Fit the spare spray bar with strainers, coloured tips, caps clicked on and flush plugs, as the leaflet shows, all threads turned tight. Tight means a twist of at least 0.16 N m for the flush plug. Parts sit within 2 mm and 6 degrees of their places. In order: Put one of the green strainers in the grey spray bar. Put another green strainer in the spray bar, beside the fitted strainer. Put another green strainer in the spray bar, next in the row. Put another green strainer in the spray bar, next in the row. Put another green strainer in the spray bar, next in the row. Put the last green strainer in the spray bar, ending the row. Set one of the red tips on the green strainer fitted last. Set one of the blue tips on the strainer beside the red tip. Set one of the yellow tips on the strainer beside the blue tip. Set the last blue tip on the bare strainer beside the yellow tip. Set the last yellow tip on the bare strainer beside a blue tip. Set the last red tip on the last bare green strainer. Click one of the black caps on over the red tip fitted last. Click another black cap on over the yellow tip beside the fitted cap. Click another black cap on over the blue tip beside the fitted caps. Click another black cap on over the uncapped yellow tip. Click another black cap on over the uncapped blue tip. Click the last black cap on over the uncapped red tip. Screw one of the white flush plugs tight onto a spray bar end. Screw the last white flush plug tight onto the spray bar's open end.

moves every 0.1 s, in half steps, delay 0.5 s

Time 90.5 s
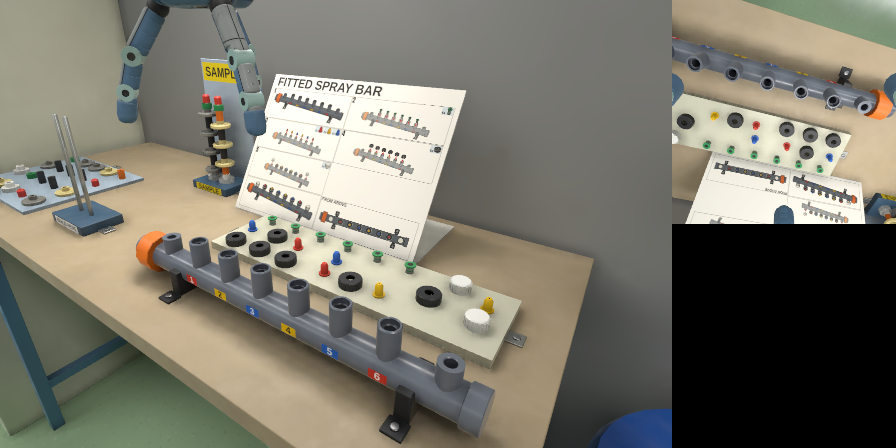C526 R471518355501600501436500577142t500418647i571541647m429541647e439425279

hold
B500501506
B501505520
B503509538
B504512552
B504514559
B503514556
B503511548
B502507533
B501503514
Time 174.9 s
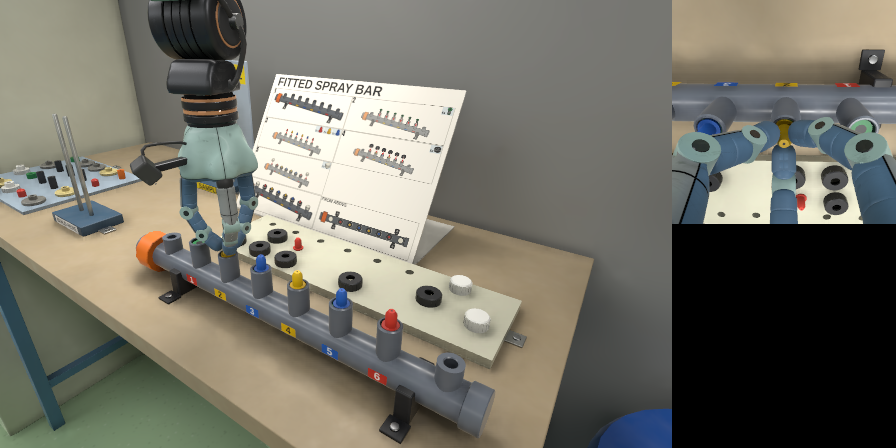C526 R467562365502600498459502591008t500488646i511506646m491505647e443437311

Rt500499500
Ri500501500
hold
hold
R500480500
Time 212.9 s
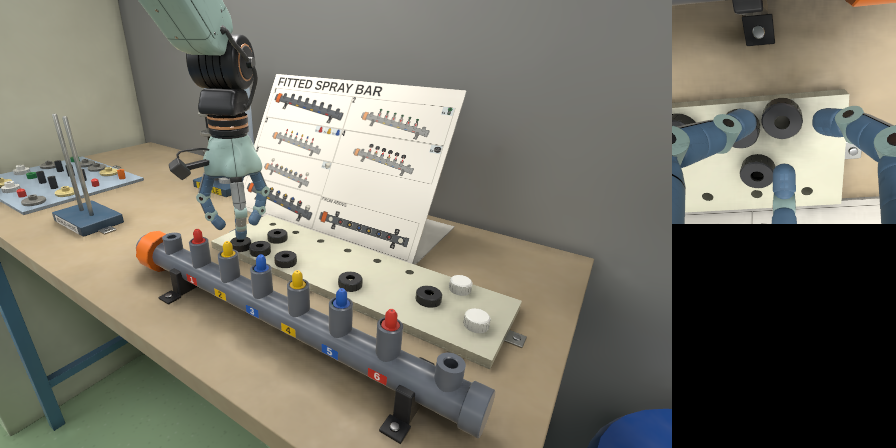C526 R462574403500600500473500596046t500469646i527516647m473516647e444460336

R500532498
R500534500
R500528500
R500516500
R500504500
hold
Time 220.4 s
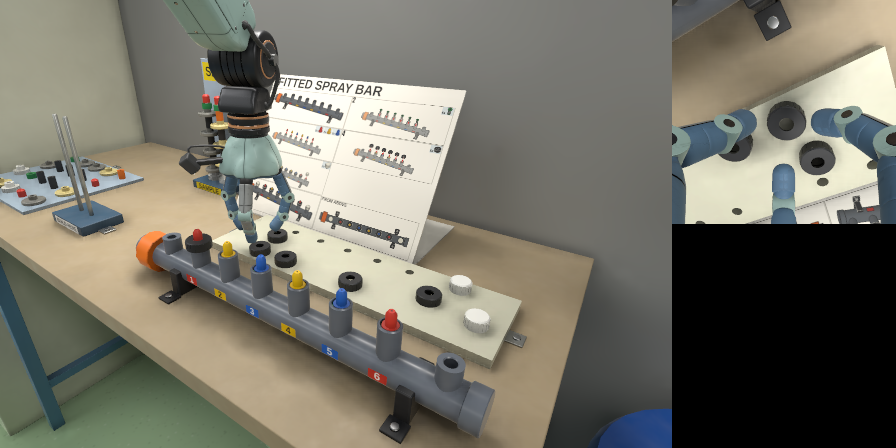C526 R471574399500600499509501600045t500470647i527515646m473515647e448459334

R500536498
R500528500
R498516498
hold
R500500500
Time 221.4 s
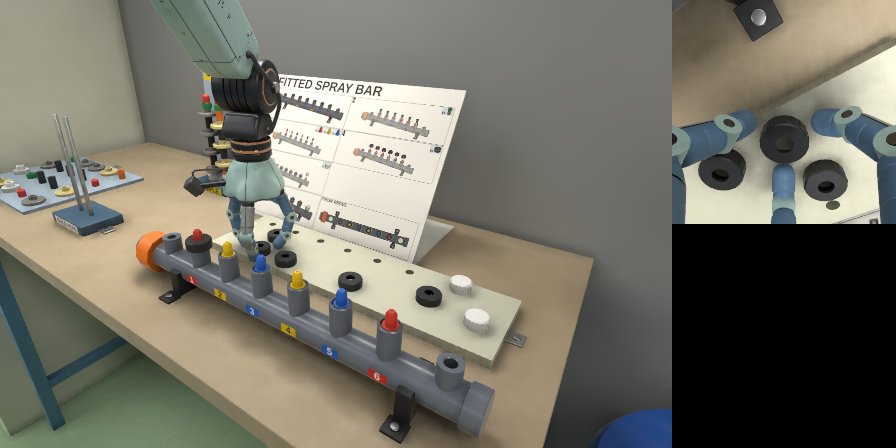C526 R470581399500600500510500599045t500470647i527515646m473515647e449462336

Rt500505500i496498500m504498500
Rt500502499i497499499m503498499
Rt500506497i492495496m509495496
Rt500510495i486492493m514492493
Rt500512495i485491493m515491492
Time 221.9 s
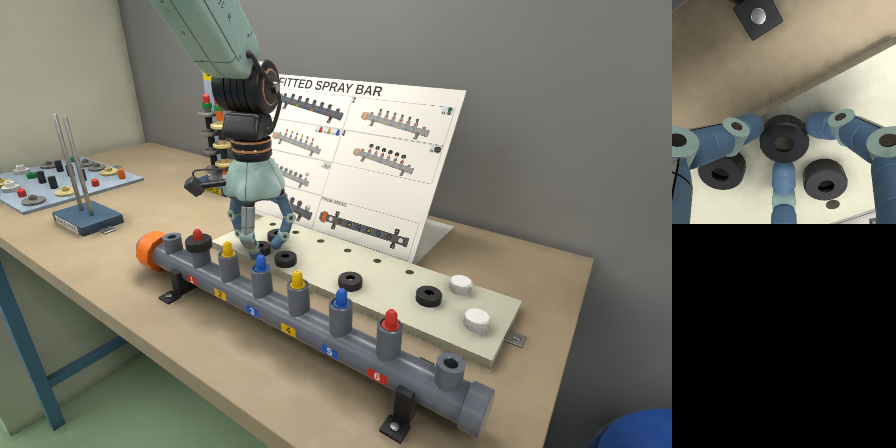C526 R471581399500600500510500599034t500476647i522512647m478513647e449462336

Rt500511495i485492493
Ri485493493
hold
Rt500510496
hold
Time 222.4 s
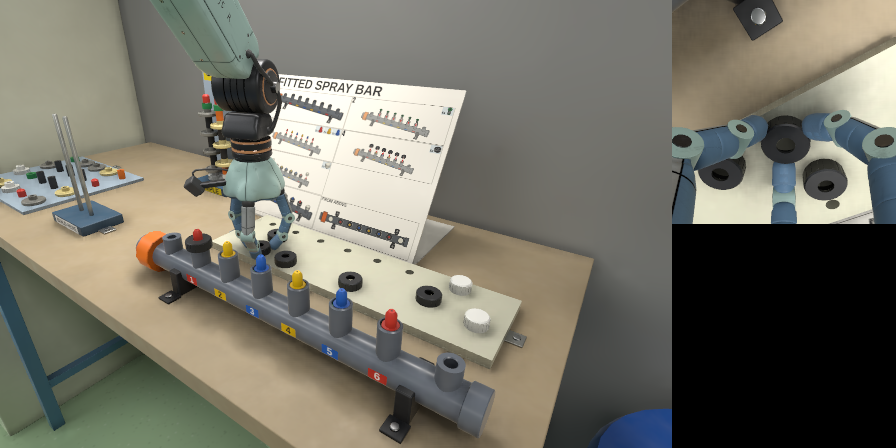C526 R471581399500600500510500599029t500479646i520511646m480512646e449462336

R500498500
R500484500500496500500
R500468496500492500500
R498452478500486500500
R494440460500478500500
R493436444500474500500
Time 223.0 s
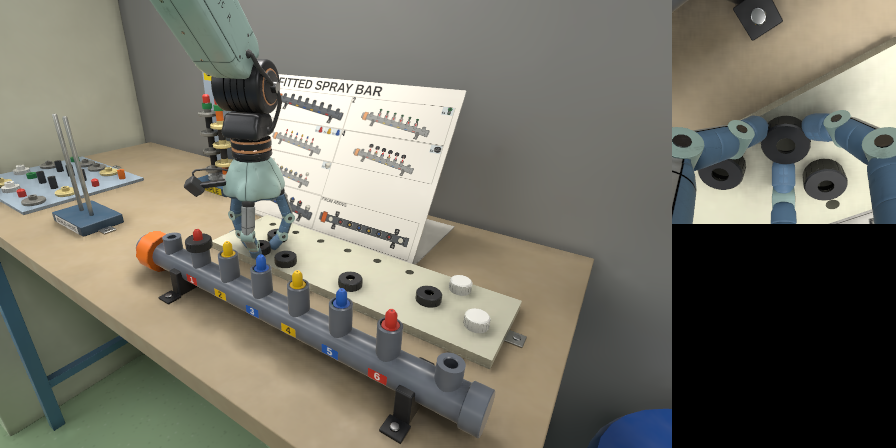C526 R471581399500600500510500599029t500479646i520511646m479511646e449462336

R492436434498474502500
R491436428498474502500
R493440426498474500500
R493454424498474500500
R491468425498474500500
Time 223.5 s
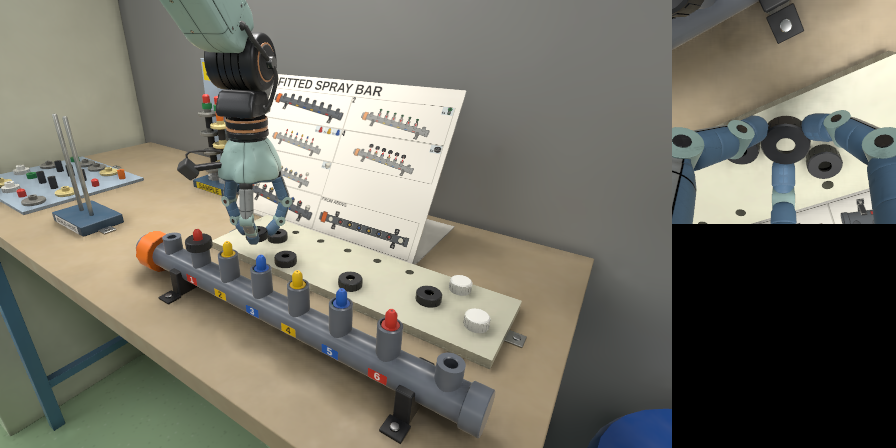C526 R470569393501600501497499600029t500479646i520511646m479511646e447451327

R493484440498474500500m515493493
R496494456498476500500
R498500478498486500500
hold
hold
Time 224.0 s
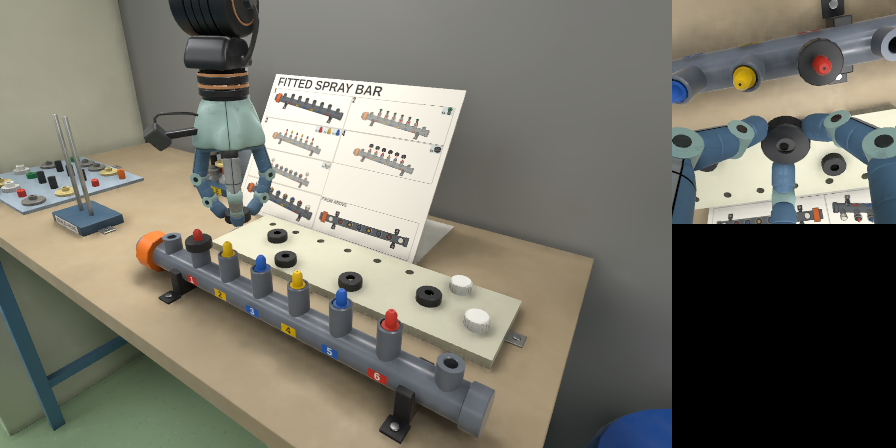C526 R468555373500600501472499596029t500479646i520511646m479511646e443436309

R500500500
R500504498
R502518498
R502534498500500502500
R500538500
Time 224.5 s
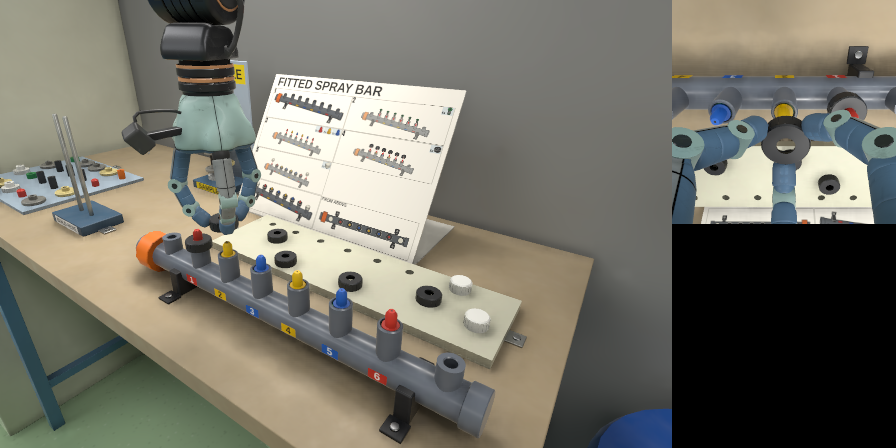C526 R467553365500600500459500591029t500479646i520511646m480512646e442434305

R500532500
R500528500
R500524500i484494493
R500522500
R500520500
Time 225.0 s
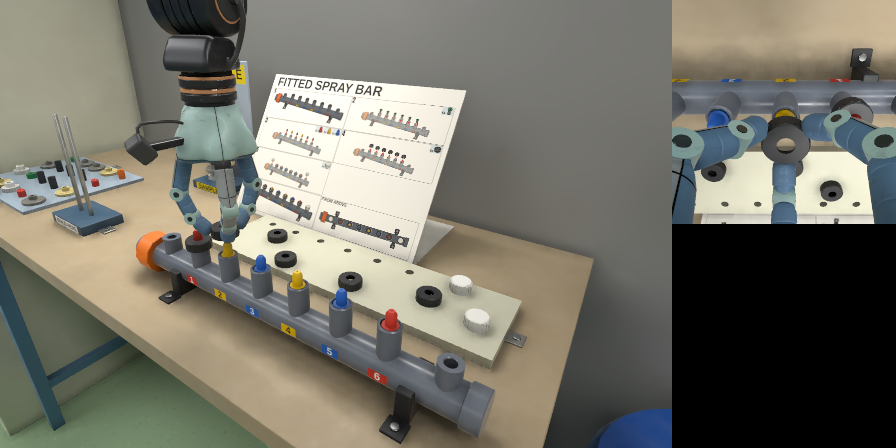C526 R467558365499600500459500591029t500479646i520511646m480512646e443436308

R500518500
R500518500
R500518500
R500514500i486492494m514492494
R500502500
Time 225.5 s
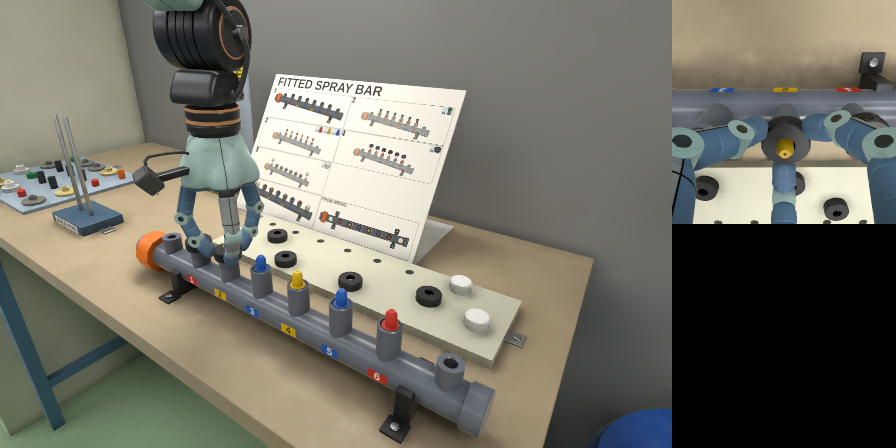C526 R467565365499600500459500591029t500479646i520511646m480512646e445438312

R500492500
R500494500
hold
R500496500
hold
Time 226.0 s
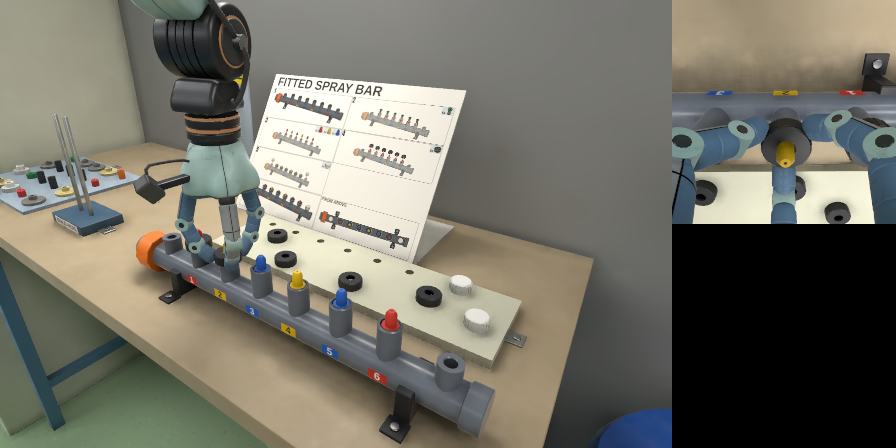C526 R467566365500600500459500591029t500479645i520511646m480511645e445438312

Rt500508497i489494495m511494495
R500496500t500503499i496498499m504498499
Rt500499500i501501500m499501500
Rt500497500i503502500m497502500
Rt500495500i504502500m496502500
Rt500493500i504503500m495503500
Rt500495500m498502500
Ri501501500
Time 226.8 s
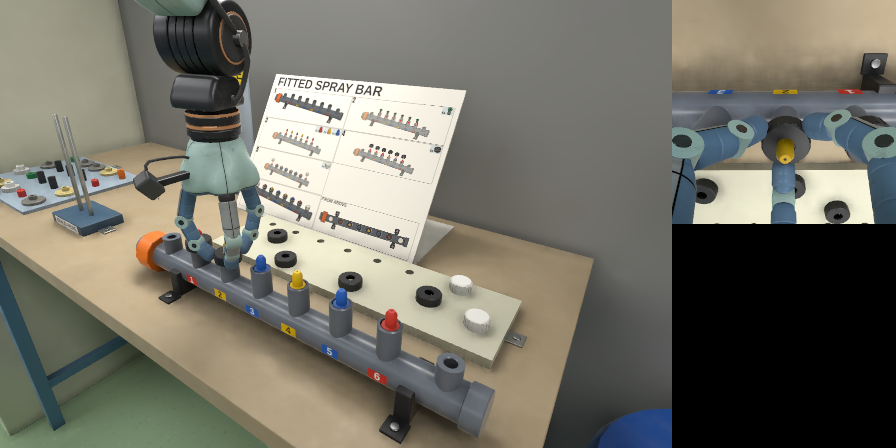C526 R467565365500600500459500591032t500478646i522512647m478512646e445438311

R500496500
R500476500
R501456508
R507456537
R517472573t500499500i501501500m499500500
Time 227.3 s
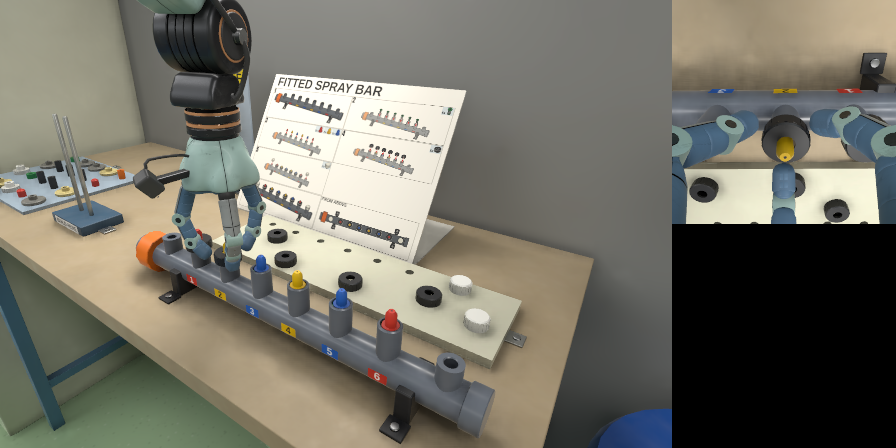C526 R467565365500600500459500591044t500471646i526515647m474515646e445438311

R521506593
R521534600
R521548600
R521552598
R521550594
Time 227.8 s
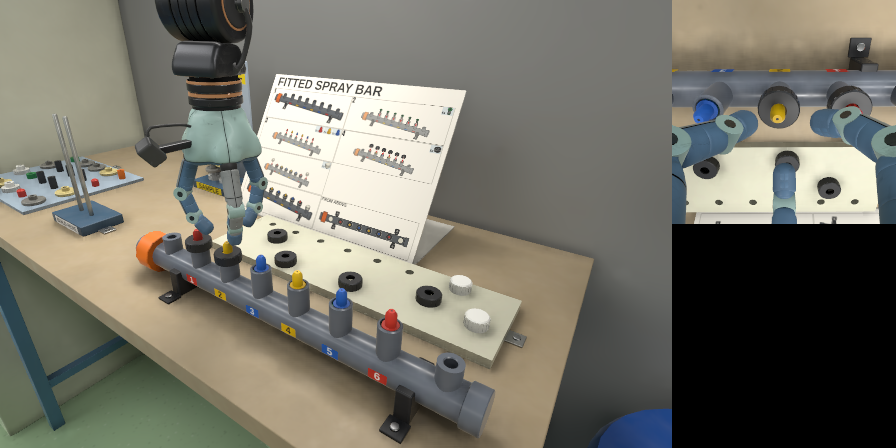C526 R469556373500600500459500591044t500470646i526515647m474515646e444438312

R520548589
R514538569
R510528547
R506514524
hold
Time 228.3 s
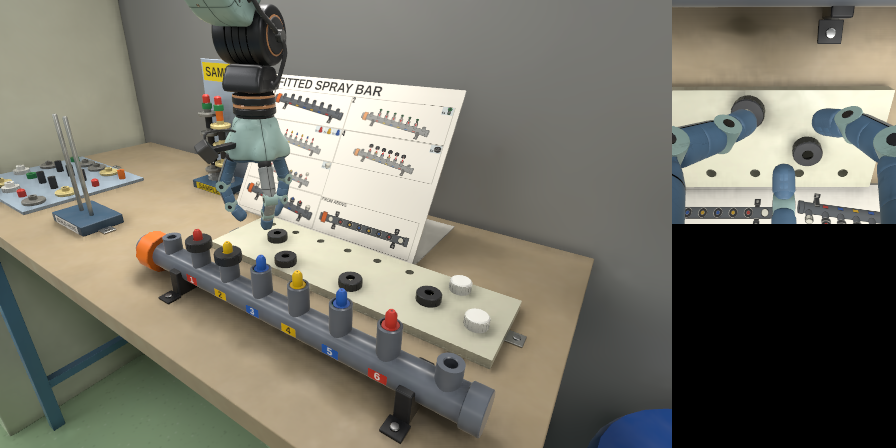C526 R474568399499600499459501591045t500470646i527515647m473515646e449458332

hold
R500502500
R500504502
R500516500
R498530498
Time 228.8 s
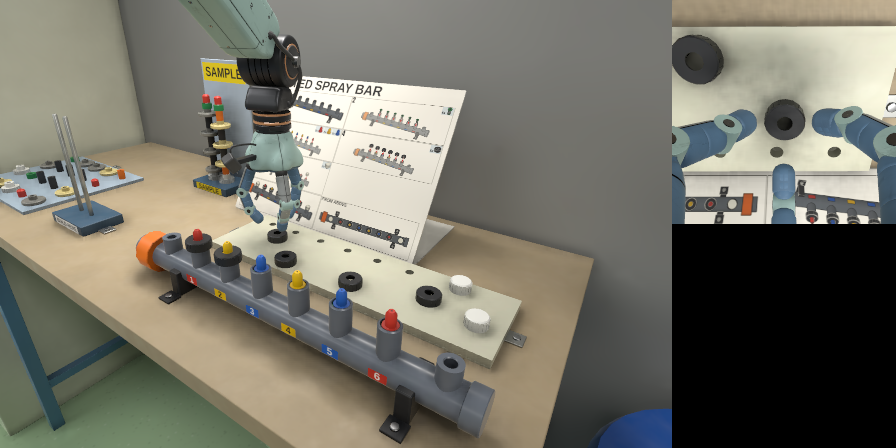C526 R477574411499600499459500591045t500470646i527516647m473515646e451469340

R498534500
R500528500
R500514500
hold
R500500500
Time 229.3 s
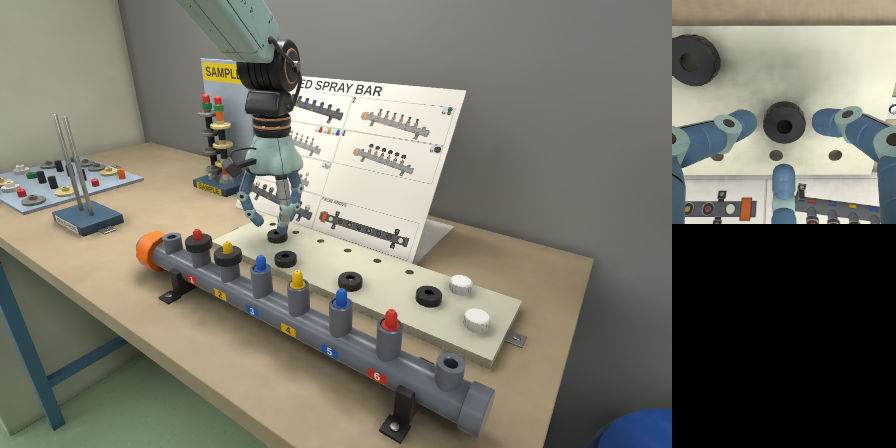C526 R477577410499600500459500591045t500470646i527516647m473515646e451470340

Rt500504500i496497500m504498500
hold
Rt500504500i495497500m504498500
Rt500504500i495498500m504498500
Rt500504500i495498500m504498500
Rt500504500i495498500m504498500
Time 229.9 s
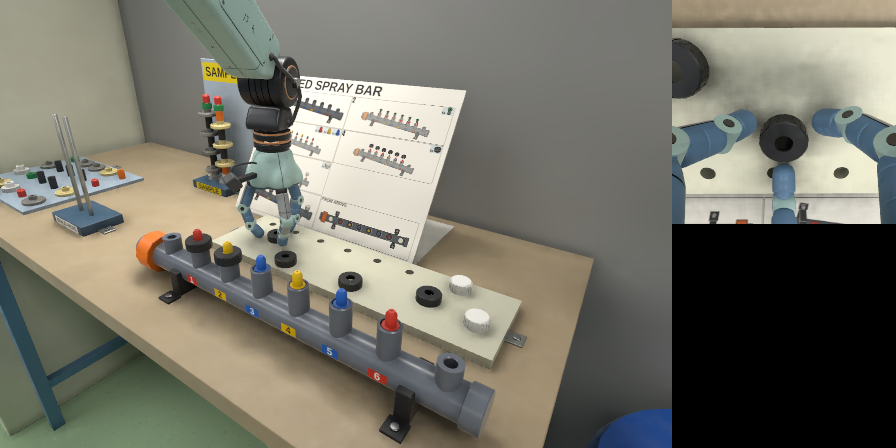C526 R477581411499600500459500591045t500470646i527515647m473515646e452472341

Rt500499500i499499499m501499500
Rt500504498i493496497m506496497
Rt500509496i488493494m512493494
Rt500512495i485491492m515492492
Ri486492493
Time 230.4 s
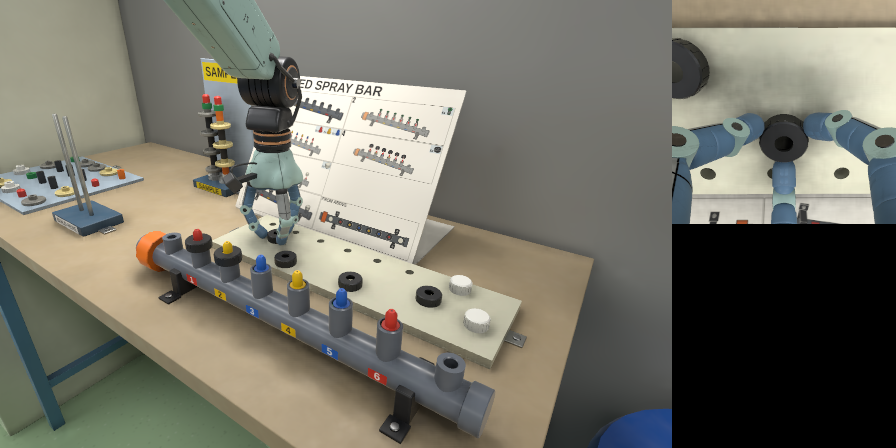C526 R477581411499600500459500591032t500476646i520512647m479512647e452472341

Rm514493494
hold
hold
R500482500
R499464492
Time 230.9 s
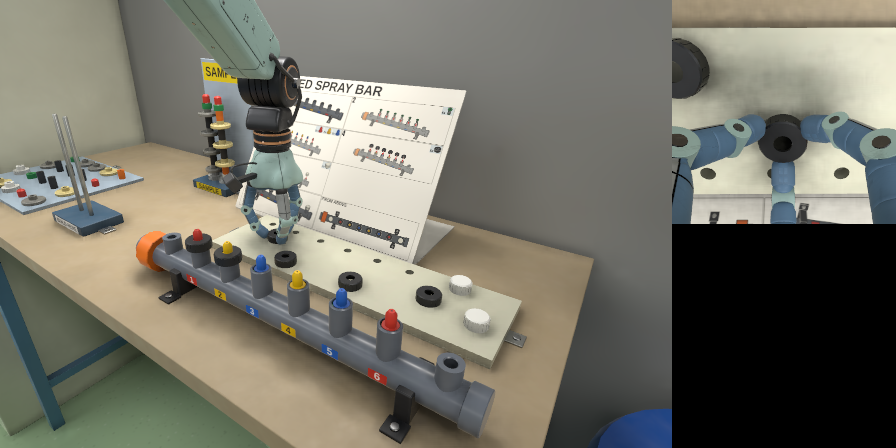C526 R477581410499600500459500591029t500477646i519511646m480511645e452472341

R501452468
R502448440
R505450419
R504454409
R503454403
